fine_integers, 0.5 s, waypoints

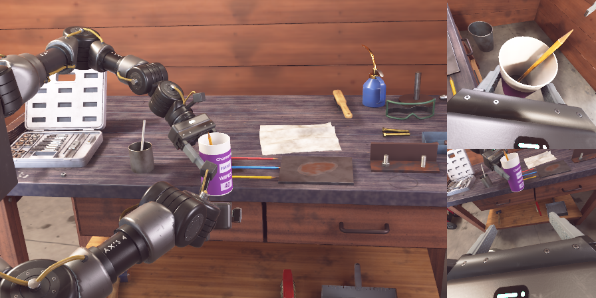R 567 86 991, -8 88 -47, 100 8 -2, 110. L 526 408 955, 65 -50 -57, -60 -80 0, 76. Camera 796 -956 1609, -16 90 -41, 99 15 -6
56655,8614,99120,-14916,-15962,-8811,11000,52622,40833,95451,24150,-8111,12638,7568

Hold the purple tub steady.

58705,15475,90631,-15614,-16020,-9069,11000,57058,29151,93250,22754,-10159,11881,6979
